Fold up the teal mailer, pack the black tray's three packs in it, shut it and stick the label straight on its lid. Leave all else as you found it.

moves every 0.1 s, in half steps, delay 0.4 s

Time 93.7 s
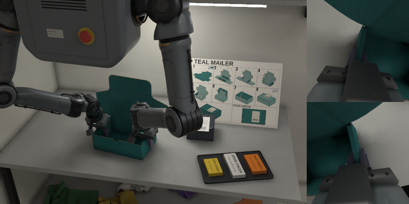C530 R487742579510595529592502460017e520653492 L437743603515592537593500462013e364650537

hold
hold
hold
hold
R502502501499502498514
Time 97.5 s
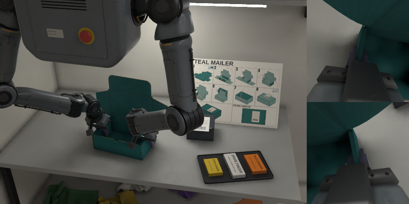C530 R490744583517589542593500462014e520653495 L437743603515592537593500462013e364650537

hold
hold
hold
hold
R507520502506500494500
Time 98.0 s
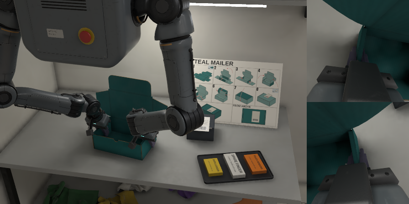C530 R490744583517589543593500462014e521653494 L437743603515592537593500462013e364650537

R511520501505504490500
R512522498502506487500
R514522498502506485500
R512520498
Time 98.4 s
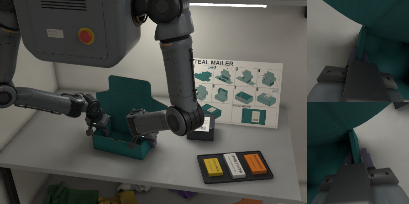C530 R490744584517588544593501462030e521653494 L437743603515592536593500462013e364650537

R510520499506504492500
R506518498503502497500
R501512498499500502500
R497502497494498508500
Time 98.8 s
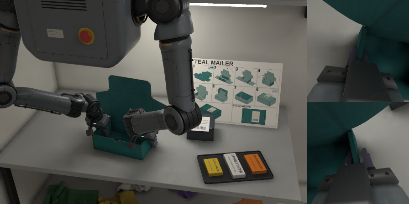C530 R491744583523588541592495460030e519654496 L437743603515592536593500462013e364650537

R494494495493496511500
R495490497497496509500
R498494499499498504500
hold
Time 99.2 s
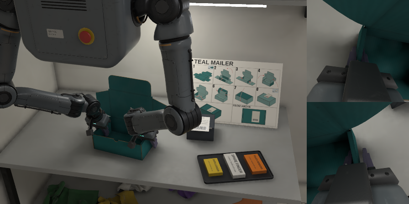C530 R490744583520590539592496460030e519654496 L437743603515592536593500462013e364650537

hold
hold
B498497504
B494489517
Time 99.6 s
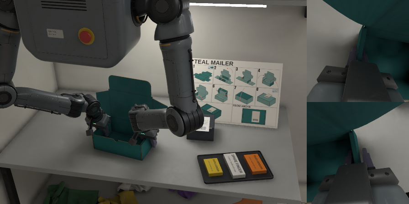C530 R490742582514592536593500462030e520653493 L437743603515592536592500462013e364650537

B489478535
B484468550
B481462559
B481459562
B482461560
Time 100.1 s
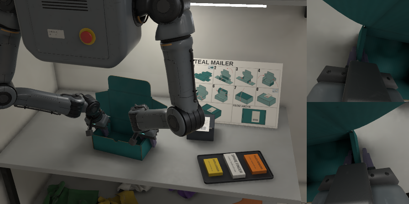C530 R489742582513592537593500464030e522653493 L436743602515592537593500464013e365650533

B484467552
B488476538
B494487520
hold
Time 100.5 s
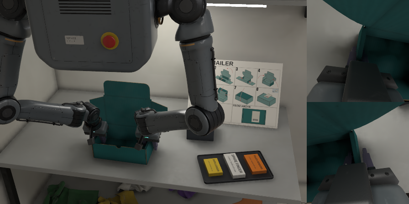C530 R491743576507592538598500481030e538653495 L436743586508592539598500480013e376650507

hold
R498500500
hold
hold
